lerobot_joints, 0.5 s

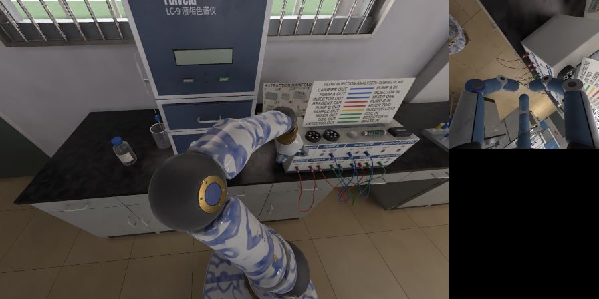R joints -81 36 -111 127 24 42 21, 413 -156 276, 24 -46 -85, 40 -75 52, 20, tips 0 -18 133, 16 9 132, -15 9 132. Torso joints 544. Base. Head -5 47. Camera 19 145 748, 68 -6 -73, -9 -100 0
{"j1.pos": -80.6, "j2.pos": 36.2, "j3.pos": -111.3, "j4.pos": 127.0, "j5.pos": 23.8, "j6.pos": 41.6, "j7.pos": 21.2, "grip.pos": 14, "thumb_x.pos": 0.0, "thumb_y.pos": -17.7, "thumb_z.pos": 132.9, "index_x.pos": 15.7, "index_y.pos": 8.9, "index_z.pos": 132.1, "middle_x.pos": -15.4, "middle_y.pos": 9.2, "middle_z.pos": 132.5, "t1.pos": 543.5, "forward.pos": 0.0, "left.pos": 0.0, "turn_left.pos": 0.0, "pan.pos": -4.9, "tilt.pos": 47.0}

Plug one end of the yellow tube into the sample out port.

{"j1.pos": -81.4, "j2.pos": 53.3, "j3.pos": -98.4, "j4.pos": 120.9, "j5.pos": 32.5, "j6.pos": 54.9, "j7.pos": 45.7, "grip.pos": 14, "thumb_x.pos": 0.0, "thumb_y.pos": -17.8, "thumb_z.pos": 132.8, "index_x.pos": 15.8, "index_y.pos": 8.9, "index_z.pos": 132.0, "middle_x.pos": -16.0, "middle_y.pos": 8.8, "middle_z.pos": 132.3, "t1.pos": 543.6, "forward.pos": 0.0, "left.pos": 0.0, "turn_left.pos": 0.0, "pan.pos": -5.0, "tilt.pos": 47.0}
